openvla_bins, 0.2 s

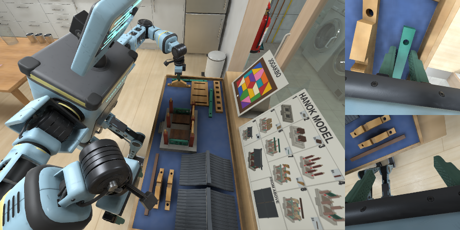R -117 223 437, 1 64 77, -28 74 -62, 110. L 44 -252 1106, 1 65 76, 9 -76 64, 25. Base. Camera 1506, -1 -65 -76

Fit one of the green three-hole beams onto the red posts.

128 128 128 128 128 128 255 128 125 124 127 127 129 7 128 128 128
